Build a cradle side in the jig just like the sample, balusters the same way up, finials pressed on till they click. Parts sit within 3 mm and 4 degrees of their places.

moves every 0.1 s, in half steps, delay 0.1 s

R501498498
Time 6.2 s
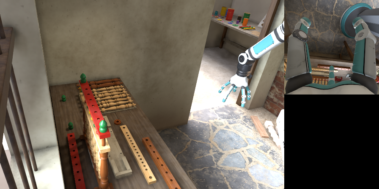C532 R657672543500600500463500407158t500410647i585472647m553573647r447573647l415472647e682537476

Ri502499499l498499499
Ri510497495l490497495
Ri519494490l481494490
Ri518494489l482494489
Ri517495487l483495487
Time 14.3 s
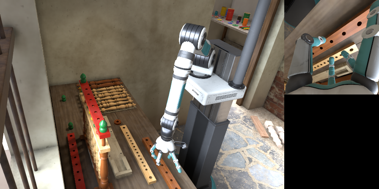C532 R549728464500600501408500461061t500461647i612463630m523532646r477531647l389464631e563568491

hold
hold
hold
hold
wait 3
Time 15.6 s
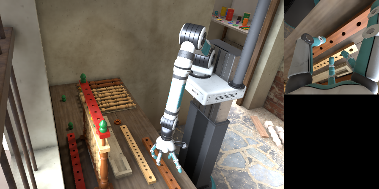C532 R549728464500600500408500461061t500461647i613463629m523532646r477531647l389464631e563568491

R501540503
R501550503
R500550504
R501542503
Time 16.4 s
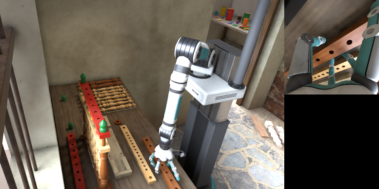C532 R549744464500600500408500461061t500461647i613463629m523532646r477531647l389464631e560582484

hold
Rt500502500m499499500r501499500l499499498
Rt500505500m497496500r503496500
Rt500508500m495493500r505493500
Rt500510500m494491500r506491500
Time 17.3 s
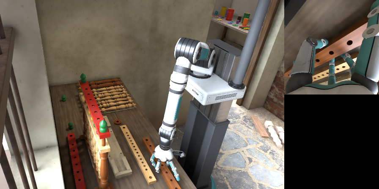C532 R549744464500600500408500461044t500470647i612463629m517525647r483525647l392465633e560582484

Rt500532479i494502505m485476484r515476483l504501503
Ri494502505m488477485r513476485l505502504
Rt500531480i494502505m488475485r511474485l505502504
Ri494502504m489475486l506502504
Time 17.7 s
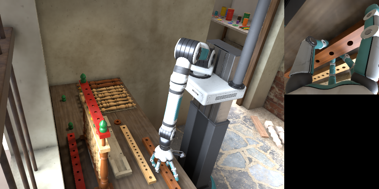C532 R549745464500600500408500461038t500472645i605466635m513524645r487524645l396466637e560582484

Ri494502504m490475486r510474486
Ri494502504r509474486l504501503
Ri493502504m491474485l505502503
R501494503i493502504r509473485l504502502
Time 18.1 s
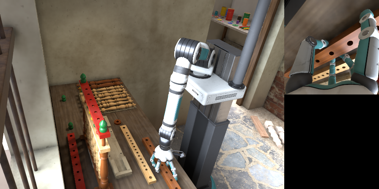C532 R549745464500600500408500461038t500472645i598468640m513524645r487523645l401467640e560582484

Ri493503504r508473485l501501501
Ri494503503m492474485l503502501
hold
Rt500532480m493473486r507472486l501501501
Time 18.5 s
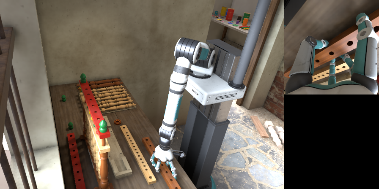C532 R549744464500600500408500461038t500472645i592469643m513524645r487523645l405468642e560582484

Rl504502502
R502490501
R502484501m494473486r506472485l501502501
R499472502l503503501
R498456504
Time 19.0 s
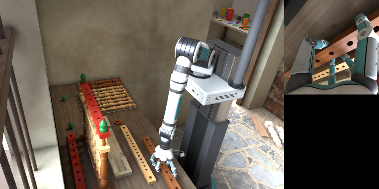C532 R549743464500600500408500461038t500472645i590469644m514524645r487523646l407468643e560581485

R480450515500502500500
R448460530500506500500m495473486r505471485l502502502
R423474545501508498500
R411482550503506499500
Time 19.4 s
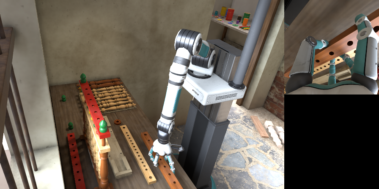C532 R543735467500600500407500463038t500472645i590469644m514524645r487523645l409469644e558574490

R408486551503504499500m496473486r504471485l502502501
R409486549501504498500
R410488552501502498500m497472487r503471486l501502500
R410488552t500531480l502503501
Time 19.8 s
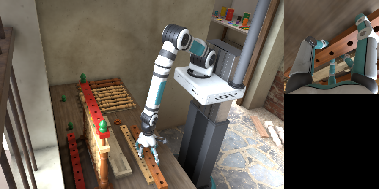C532 R524732478502600501406502467039t500472645i590469644m514523645r486523646l409468644e545573501

R410490552500498500500
R408490551m498472486r502471486
R408490553500496500500
R408490551499496502500
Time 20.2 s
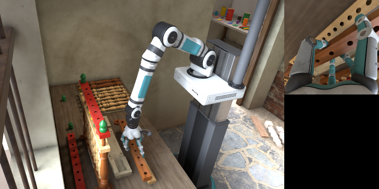C532 R504731489503600501406503466039t500472645i590469644m514523645r486523646l409469644e535574511

R410492552498496504500m499472487r501471486
R410492552500496504500
R416494550500496504500
R428500543498496504500r500471486
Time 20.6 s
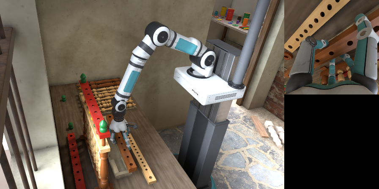C532 R484730500502600501407502463039t500472645i590469644m514523645r486523646l409469644e528577521

R451508532498498504500
R477514515
R496514503m501472487r499470486
hold
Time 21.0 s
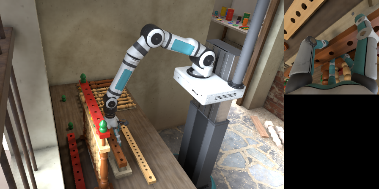C532 R473732507500600500408500461039t500472645i590469644m514523645r486523646l409469644e523582526

R502498501
Rr498470486
hold
hold
Rm502472487r497470486
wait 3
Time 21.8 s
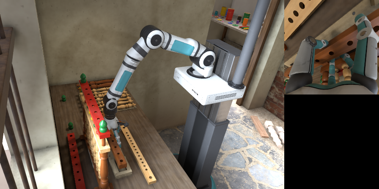C532 R473733506499600500408499461039t500472645i590469644m515523645r486523646l410468644e523583526

Rm503472488r496470487
hold
R501498503
Rm504472488r495470487
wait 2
R502498501m505471487
R502500501
R504504502
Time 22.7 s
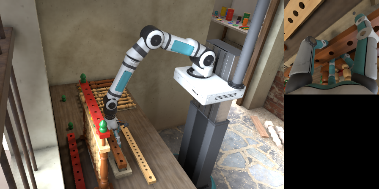C532 R473733506499600500408499461039t500472645i590469644m515523645r485523646l410468644e523583526

R501508503
R501510503
R501510503
R501508503
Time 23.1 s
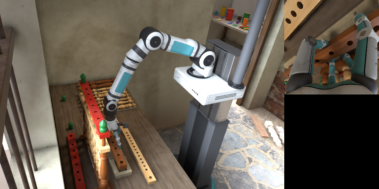C532 R473736506499600500408499461039t500472645i590468644m515523645r486523646l410468644e522585526

R501508503
R501508503
R502510501
R502510501
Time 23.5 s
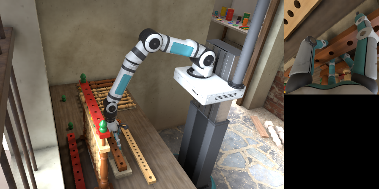C532 R473739506499600500408499461039t500472645i590468644m515523645r486523646l410468644e521588525

R502510501
R501508503
R501504503
hold
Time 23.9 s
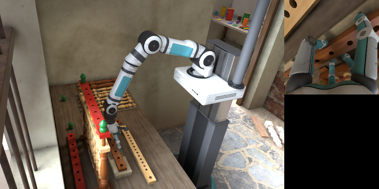C532 R473742506499600500408499461039t500472645i590468644m515523645r486523646l410468644e521590525

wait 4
R501500503t500517492i499501501m499486495r500485495l501501501
Rt500499500i500500501m500499500r500499500l500500501
Ri500501500m501500500r499500500l500501500
Ri500501500m501500500r499500500l500501500
Rt500500499i501501500m502500500r498500500l499501499
Ri499501500m502500500r498500500l501501500
Rt500496500i500501500m504503500r496503500l500501500
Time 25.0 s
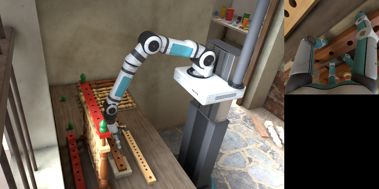C532 R473742506499600500408499461044t500469645i592467643m515525646r485525646l409467643e520590525

Rt500491501i508500496m508507500r492507500l491499495
Ri514499492m508507500r492507500l487499493
Rt500496500i516497490m504504500r495504500l482497488
Rt500499500i513497491r499501500l487497490
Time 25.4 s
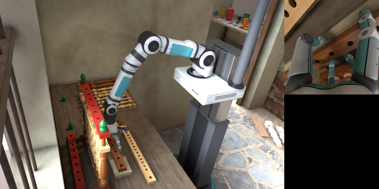C532 R473742506499600500408499461061t500461646i600467639m523531646r477531646l399467638e520590525

Ri509497493
Ri505498496l496498496
Rl498499499
hold
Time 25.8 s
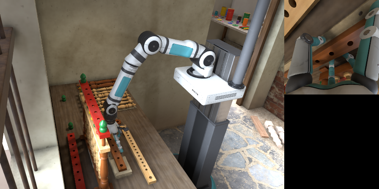C532 R473742506499600500408499461062t500461646i612464630m523532646r477532646l389464630e520590525

Ri502500498l499500500
hold
R502494501i502499498
R502486501i503499497
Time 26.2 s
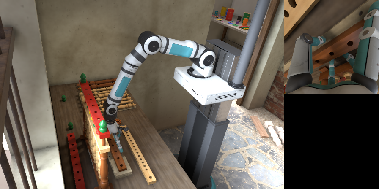C532 R473742506499600500408499461062t500461646i611464631m523532646r477532646l388464630e520590525

R502470501
R501450503i501500499
R504432502i501499499
R506418501499498502500
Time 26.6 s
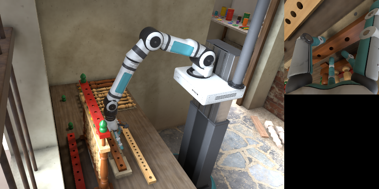C532 R473734506499600500408499461062t500461646i612464630m523532646r477531646l388464630e522585526

R510406498
R511396496499500502500i501500499
R509392495499500502500
R510390494499500502500
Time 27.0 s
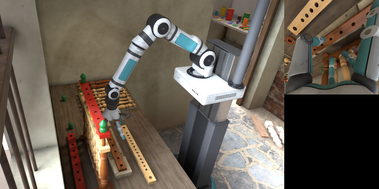C532 R475713505497600499408497461062t500461646i613463629m523532646r477531646l388464630e530569528

R506390492498500504500
R503392490498500504500
R501392489498500504500
R499392488498500504500
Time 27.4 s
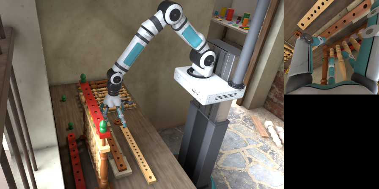C532 R476690503494600498408494461062t500461646i613463629m523532646r477531646l388464630e541554531

R498392486498500504500
R495392482498500504500
R493392479
R490394475
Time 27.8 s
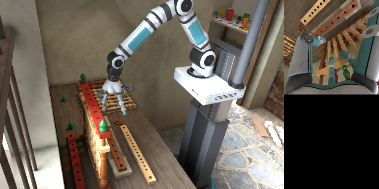C532 R475667499491600497409491461062t500461646i613463629m523532646r477531646l388464630e553543535

R484400468500502496500
R476406457502502492500
R463424444503500490500
R448446433505500489500
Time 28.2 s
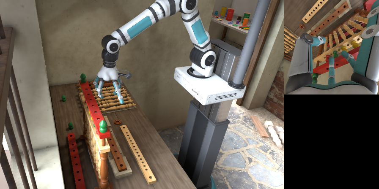C532 R470646491495600498408494461062t500461646i613463629m523532646r477531646l388464630e557541535

R440470431504500491500
R442488436
R454498453
R471500473
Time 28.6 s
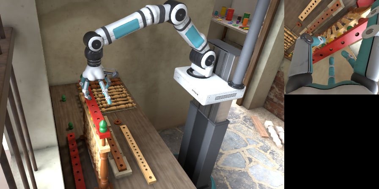C532 R458640476500600500408500461062t500461646i613463629m523532646r477531646l388464630e546552526

R486498489
R495498497
hold
hold
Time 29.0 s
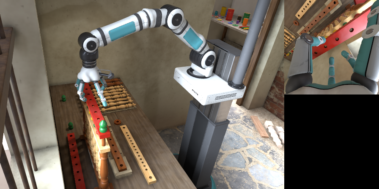C532 R455640473500600500408500461062t500461646i613463629m523532646r477531646l388464630e542557523

hold
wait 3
R503508504500498500500
R500522504
R500536504
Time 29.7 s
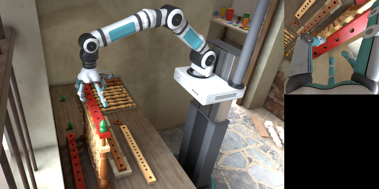C532 R455642473500600500408500460062t500461646i613463629m523532646r477531646l388464630e542557523

R500542504
R501542503
R503540504
R503540504
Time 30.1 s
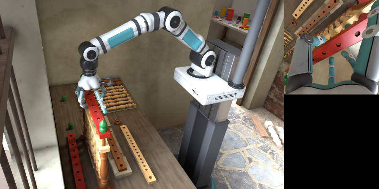C532 R454651473500600500408500460062t500461646i613463629m523532646r477531646l388464630e540559522

R503538504
R501532503
R501526503
R501520503l498501499
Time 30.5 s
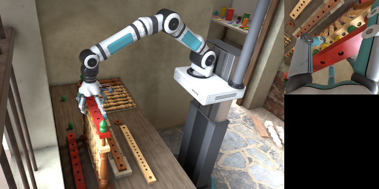C532 R455659473500600500408500461062t500461646i613463629m523532646r477531646l388462630e539562521

R501512503
Rl498501499
Rl500501500
Rr500499500l501501501
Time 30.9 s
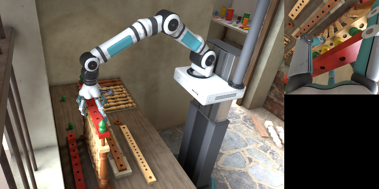C532 R455661473500600500408500461062t500461646i613463629m523532646r477531646l385462627e538563521

Rt500504500m498497500r502496500
Rt500507500m496494500r505494500
Rt500510500m494492500r506492500
Rt500511500m494491500r507491500l499500499
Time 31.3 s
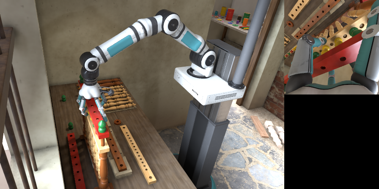C532 R455661473500600500408500461052t500466646i613463629m521528646r480527646l388463630e538563521

Rt500511500m493491500r507491500
Rt500511500m493491500r507491500
Rt500510500m493491500r507490500
Rt500510500m493491500r505493500
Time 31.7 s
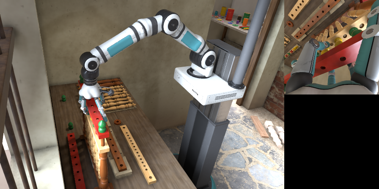C532 R455661473500600500408500461026t500480646i613463629m513518647r488517647l389463630e538563521

Rt500504500m497496500
Rt500504500m497496499r502497499
Rt500504497i498501502m498496497r503495497l499501500
Rt500509494i495502505m495492494r506491494l502502502
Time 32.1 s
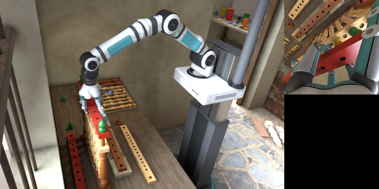C532 R455661473500600500408500461011t500487646i613463629m508512647r492512647l389462630e538563521

Rt500510494i494502505m494492494r507491494l505503505
Rt500510493i494502505m493491493r508490492l505503505
Rt500512491i494502505m491489491r510487490l506503505
Rt500511492i494503505l506504506
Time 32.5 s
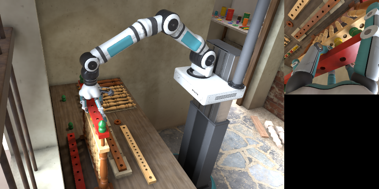C532 R455662473499600500408500461002t500493642i607464634m506508643r494508644l391463633e538563521

R501496503t500511493i494503505m490488491r510487490
Rt500512492i494503505m489488490r511486488l506504505
Ri494503504m489487490r512485488
Ri494503504
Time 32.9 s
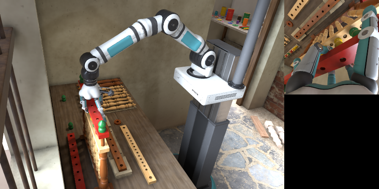C532 R455662473499600500408499461000t500495641i603465637m506507643r495507643l395464636e538562521

R500494504i494504504r512486488l506504504
R502492505i494504504m489488489l506505504
Rt500511493i494504504m488488490l506505504
Ri494504504l506505504
Rt500510493i494504504m488489490l506505504
Ri494504504r512487489
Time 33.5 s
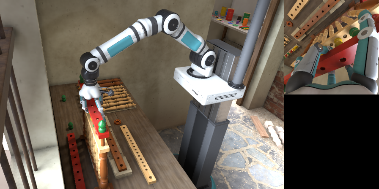C532 R455662473499600500408499461000t500495641i596467641m506507643r495507643l403465640e538562521

R500490504t500509494i494504503l505505503
R500488504i495504503
R501482503i496504503m488489490r512487489
R501474503499500497500t500509495
R501464503i497504502r512487489
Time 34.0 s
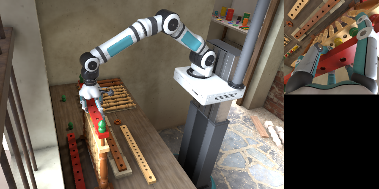C532 R455662473500600500408500461000t500495641i592467643m506508643r495508644l407467642e538562521

R501456503t500512491m492488491r509487490
R505440503t500511492m492489492r509488491
R508434502t500510493
R523436498500496500500m492489492r508488491
